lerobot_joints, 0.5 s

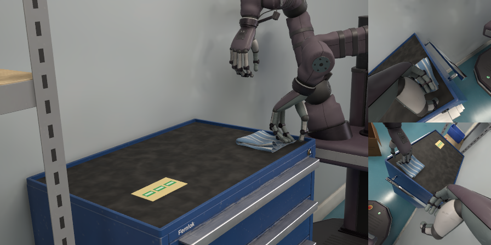R joints -14 -18 2 113 -23 74 17, 379 -287 1044, -34 0 -94, 94 0 -34, 26, tips 15 21 140, 21 62 140, 4 63 140, -13 63 136, -27 66 121. L joints 5 39 49 91 -27 60 -40, 561 -30 889, 0 17 -98, 0 98 17, 20, tips 15 -24 139, 21 -59 140, 4 -60 140, -12 -60 136, -28 -63 121. Torso joints 353. Camera 1744 557 1301, -73 -63 -26, -64 77 -4
{"right_j1.pos": -13.6, "right_j2.pos": -17.6, "right_j3.pos": 2.1, "right_j4.pos": 112.8, "right_j5.pos": -23.4, "right_j6.pos": 74.1, "right_j7.pos": 17.0, "right_grip.pos": 23, "right_thumb_x.pos": 14.7, "right_thumb_y.pos": 21.1, "right_thumb_z.pos": 139.6, "right_index_x.pos": 21.0, "right_index_y.pos": 62.3, "right_index_z.pos": 140.3, "right_middle_x.pos": 4.1, "right_middle_y.pos": 62.6, "right_middle_z.pos": 140.3, "right_ring_x.pos": -12.6, "right_ring_y.pos": 62.9, "right_ring_z.pos": 135.8, "right_little_x.pos": -27.3, "right_little_y.pos": 66.2, "right_little_z.pos": 121.1, "left_j1.pos": 5.1, "left_j2.pos": 38.8, "left_j3.pos": 49.5, "left_j4.pos": 90.8, "left_j5.pos": -26.8, "left_j6.pos": 59.8, "left_j7.pos": -40.4, "left_grip.pos": 18, "left_thumb_x.pos": 15.0, "left_thumb_y.pos": -24.0, "left_thumb_z.pos": 139.2, "left_index_x.pos": 21.2, "left_index_y.pos": -59.1, "left_index_z.pos": 140.3, "left_middle_x.pos": 3.8, "left_middle_y.pos": -59.6, "left_middle_z.pos": 140.1, "left_ring_x.pos": -12.3, "left_ring_y.pos": -60.0, "left_ring_z.pos": 136.3, "left_little_x.pos": -27.6, "left_little_y.pos": -62.9, "left_little_z.pos": 120.8, "t1.pos": 353.1}

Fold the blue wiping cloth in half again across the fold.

{"right_j1.pos": -13.6, "right_j2.pos": -17.6, "right_j3.pos": 2.1, "right_j4.pos": 112.8, "right_j5.pos": -23.4, "right_j6.pos": 74.1, "right_j7.pos": 17.0, "right_grip.pos": 23, "right_thumb_x.pos": 14.7, "right_thumb_y.pos": 20.7, "right_thumb_z.pos": 139.8, "right_index_x.pos": 21.3, "right_index_y.pos": 62.9, "right_index_z.pos": 140.0, "right_middle_x.pos": 3.7, "right_middle_y.pos": 63.1, "right_middle_z.pos": 140.5, "right_ring_x.pos": -12.5, "right_ring_y.pos": 62.9, "right_ring_z.pos": 135.7, "right_little_x.pos": -27.3, "right_little_y.pos": 66.2, "right_little_z.pos": 121.1, "left_j1.pos": 4.5, "left_j2.pos": 37.7, "left_j3.pos": 51.4, "left_j4.pos": 86.2, "left_j5.pos": -24.8, "left_j6.pos": 64.2, "left_j7.pos": -40.9, "left_grip.pos": 18, "left_thumb_x.pos": 15.0, "left_thumb_y.pos": -24.0, "left_thumb_z.pos": 139.2, "left_index_x.pos": 21.3, "left_index_y.pos": -60.0, "left_index_z.pos": 140.4, "left_middle_x.pos": 3.9, "left_middle_y.pos": -60.2, "left_middle_z.pos": 140.3, "left_ring_x.pos": -12.3, "left_ring_y.pos": -59.9, "left_ring_z.pos": 135.9, "left_little_x.pos": -27.3, "left_little_y.pos": -62.4, "left_little_z.pos": 121.0, "t1.pos": 353.1}
